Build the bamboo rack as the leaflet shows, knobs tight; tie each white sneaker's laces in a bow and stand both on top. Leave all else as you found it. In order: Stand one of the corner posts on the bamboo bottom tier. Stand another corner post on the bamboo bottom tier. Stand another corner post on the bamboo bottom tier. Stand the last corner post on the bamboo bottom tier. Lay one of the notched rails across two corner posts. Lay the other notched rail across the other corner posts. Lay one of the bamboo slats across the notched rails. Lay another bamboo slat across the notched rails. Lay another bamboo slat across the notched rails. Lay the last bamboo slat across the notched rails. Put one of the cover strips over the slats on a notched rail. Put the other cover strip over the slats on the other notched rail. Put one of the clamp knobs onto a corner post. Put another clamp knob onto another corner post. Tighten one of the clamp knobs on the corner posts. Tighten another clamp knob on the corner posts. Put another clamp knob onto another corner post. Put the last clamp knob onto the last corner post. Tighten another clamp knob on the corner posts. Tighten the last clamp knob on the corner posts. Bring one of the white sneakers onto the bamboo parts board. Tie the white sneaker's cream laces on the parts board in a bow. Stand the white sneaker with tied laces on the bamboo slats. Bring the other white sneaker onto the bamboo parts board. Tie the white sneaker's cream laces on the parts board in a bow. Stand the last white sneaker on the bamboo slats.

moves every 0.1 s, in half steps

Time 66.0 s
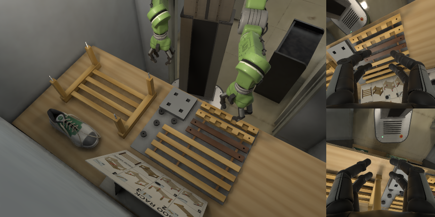C561 R487721444500600500596500472042t518471647i518529647m482529647r482472647e486673520 L560699359499600500553501415042t518529647i518471647m482471646r482529646e576658431

L611500483499506498500e525506496
Re501494502 L610500491499506498500e526504498
L611500497499506498500
L610500504499506498500
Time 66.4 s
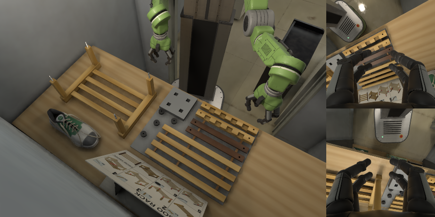C561 R487721444500600500596500472042t518471647i518529647m482529647r482472647e486673520 L580699356498600500550501413042t518529647i518471647m482471646r482529646e581658430

L611500510501506497500e525502501
L609498516501508497500e525502501
L608498521499508498500
L607500528499506498500
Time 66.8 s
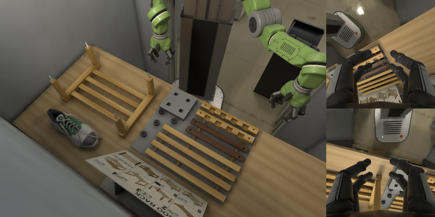C561 R487721444500600500596500472042t518471647i518529647m482529647r482472647e486673520 L606699359498600499545500410042t518529647i518471647m482471646r482529646e587658431

L607500533501506497500e525502505
L602498537501508497500e525500505
L600498545501508497500e524498508
L593500558501508497500e520502517
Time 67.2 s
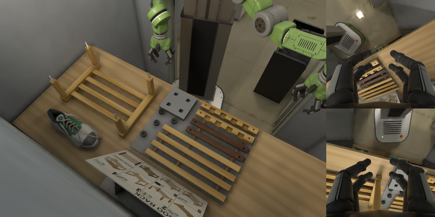C561 R487721444500600500596500472042t518471647i518529647m482529647r482472647e486673520 L626699366499600500540500408042t518529647i518471647m482471646r482529646e592657432

L583500570501508497500e515504524
L578500577500510500500e511504526
L574498581500510500500e511504526
Re500500500 L571500585502512499500e510508524
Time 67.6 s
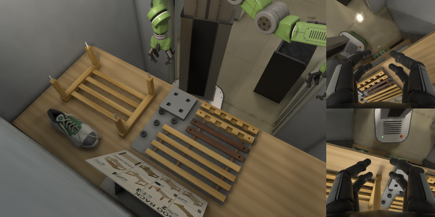C561 R487721444500600500596500472042t518471647i518529647m482529647r482472647e486673520 L645699383499600499533499406042t518529647i518471647m482471646r482529646e595658437

L567498587502514499500e509504522
L566500588502516499500e509498522
L563500587502518499500e512500519
L556500582502518499500e513500516
